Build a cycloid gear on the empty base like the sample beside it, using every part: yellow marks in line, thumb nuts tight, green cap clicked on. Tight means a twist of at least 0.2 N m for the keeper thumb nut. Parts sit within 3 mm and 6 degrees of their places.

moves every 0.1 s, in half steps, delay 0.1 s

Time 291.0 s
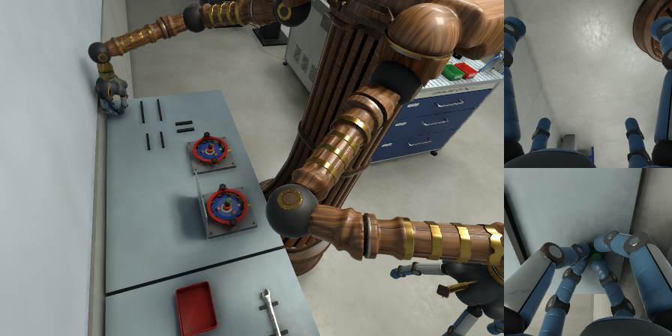C550 R361723513500600500411500547013t500490680i525500679m500523679r487501680e450631563 L627663295500600500415500552195t500610679i610500679m500390679r390500679e532620324

R514498502t500503498i498500499m500499499r504499498
Rt500504497i494500498m500495498r507498496
Rt500507496i491501496m500491496r510498493
Rt500509494i488501494m501488494r514498491
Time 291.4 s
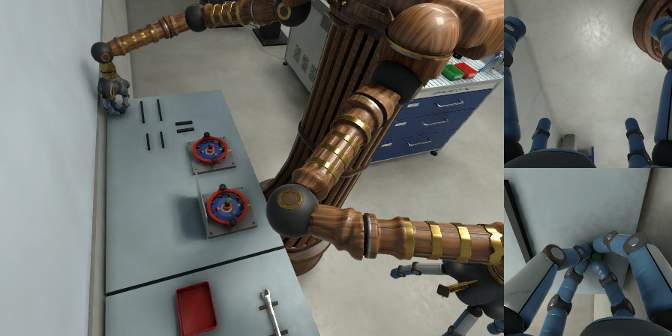C550 R363723513500600500411500546010t500492679i523499679m499522678r489502680e452632565 L627663295500600500415500552195t500610679i610500679m500390679r390500679e532620324

Rt500509495m502490495r513498492
Rt500506497i493501497m502493497r509498495
R502498502500502500500t500502499i498500499m501498499r503499499
Rt500499500i501500500m500501500r499499500
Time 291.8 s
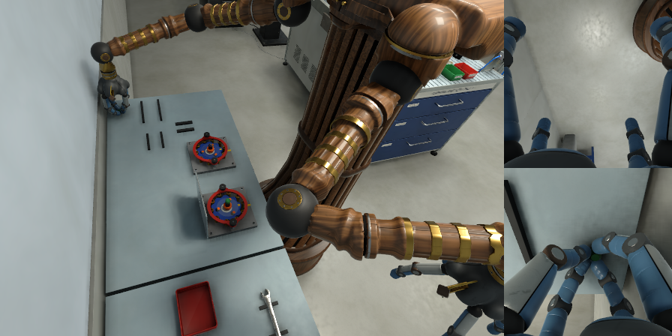C550 R363723513500600500412500547009t500492679i522499678m498521678r489503679e451632565 L627663295500600500415500552195t500610679i610500679m500390679r390500679e532620324

Rt500498500i502500500m500501500r498499500
Rt500498500i502500500m500502500r498499500
R502498500500502500500t500497500i503500500m500503500r498500500
Rt500493500i506500500m501506500r494499499
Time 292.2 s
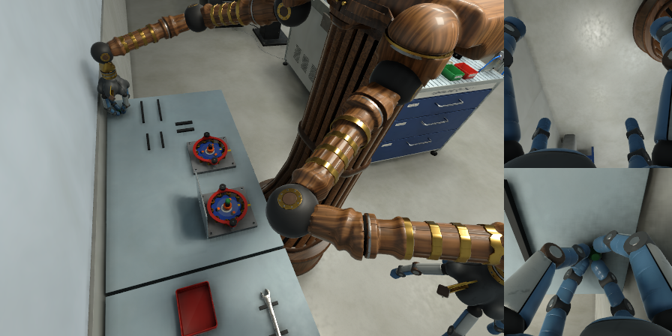C550 R363723513500600500412500547013t500490679i525499678m498523678r486503680e452632565 L627663295500600500415500552195t500610679i610500679m500390679r390500679e532620324

R500498498500498500500t500483501i511501501m501512501r487498500
R494498497500494500500t500483500i512501501m501512501r486498500
R490498497t500489500i507501501m501508501
R490498497i502500500m501502500
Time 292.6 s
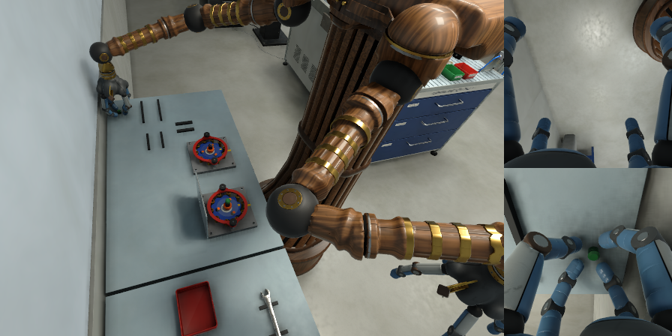C550 R361723513500600500411500546041t500473679i535500679m499534679r475501679e451632564 L627663295500600500415500552195t500610679i610500679m500390679r390500679e532620324

R494498497i498500500m501498500r498499500
Ri497500500m500497500
Ri496500500m500496500
Ri495500500m500496500
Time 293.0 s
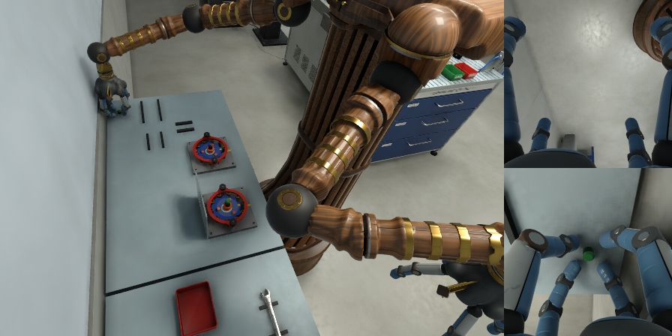C550 R360723512500600500411500546042t500472679i534500679m500533679r472500679e450631562 L627663295500600500415500552195t500610679i610500679m500390679r390500679e532620324

Rt500504500i497500500m500498500r503500500
Rt500506500i495500500m500495500r505500500
R500498500t500506500i495500500m500495500r505500500
Rt500506500i495500500m500495500r506500500
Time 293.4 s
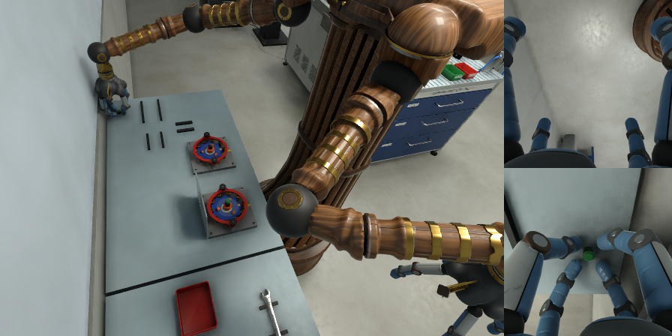C550 R360723512500600500411500546033t500476679i530500679m500529679r475500679e450631562 L627663295500600500415500552195t500610679i610500679m500390679r390500679e532620324

Rt500506500i494500500m500495500r506500500
R502498498500502502500t500506500i494500500m500495500r506500500
Rt500506500i494500500m500495500r506500500
R504498501t500506500i494500500m500494500r506500500
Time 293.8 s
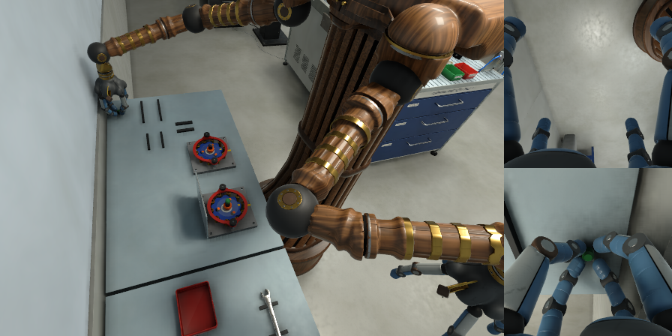C550 R360723512500600500411500546020t500483680i523500679m500523679r481500679e450631562 L627663295500600500415500552195t500610679i610500679m500390679r390500679e532620324

Rt500506499i494500499m500494499r506500499
R502498500500502500500t500502499i494500499m500499499r507500499
R502498500t500503499i498500500m500497499r503500499
Rt500508495i491500495m500489494r510500494
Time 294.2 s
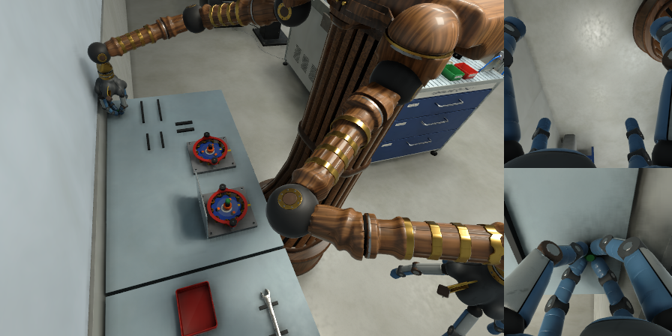C550 R360723512500600500412500547015t500487680i518500680m500521680r485500680e450632562 L627663295500600500415500552195t500610679i610500679m500390679r390500679e532620324

Rt500514493i483500490m500480490r518500489
Rt500517490i477500486m500475486r523500485
R502494500500502500500
R504480501i479501487m500476486e490486497
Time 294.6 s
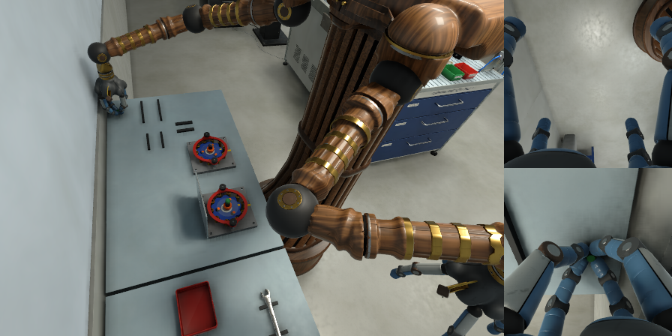C550 R360723512500600500412500548011t500489679i517500679m500520679r487500679e450632562 L627663295500600500415500552195t500610679i610500679m500390679r390500679e532620324

R506460499
R522442491
R541432482500498500500
R567436467500492500500e511478534
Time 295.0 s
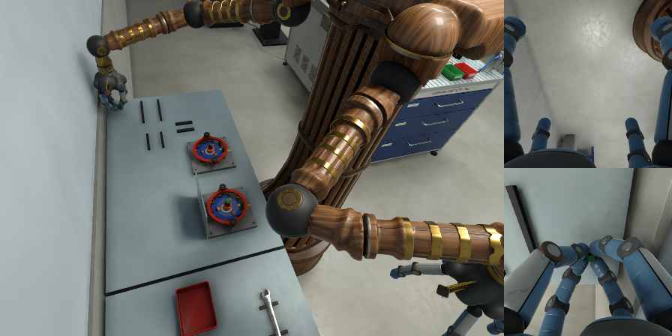C550 R363714511499600500412499548011t500489679i517500678m500520679r487500679e450628566 L627663295500600500415500552195t500610679i610500679m500390679r390500679e532620324

R590444454500484498500e517482537
R605460449500476498500e518494531
R609474445498470498500e517500525
R611484445499466496500e512502516
